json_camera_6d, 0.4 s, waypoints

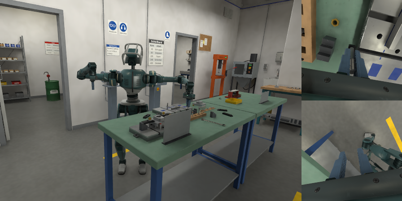R -544 -116 1637, -3 97 23, -30 -23 93, 26. L 366 51 1700, -3 97 22, -66 -19 73, 9. Base. Camera 502, 3 -97 -23
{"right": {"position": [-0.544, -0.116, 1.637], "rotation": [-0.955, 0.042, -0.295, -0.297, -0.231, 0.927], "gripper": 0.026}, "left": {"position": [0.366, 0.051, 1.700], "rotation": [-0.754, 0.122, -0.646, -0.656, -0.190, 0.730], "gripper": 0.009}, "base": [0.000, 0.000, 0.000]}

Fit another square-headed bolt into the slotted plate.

{"right": {"position": [-0.544, -0.116, 1.637], "rotation": [-0.955, 0.042, -0.295, -0.297, -0.231, 0.927], "gripper": 0.026}, "left": {"position": [0.363, 0.060, 1.706], "rotation": [-0.753, 0.123, -0.646, -0.657, -0.190, 0.729], "gripper": 0.000}, "base": [0.000, 0.000, 0.000]}
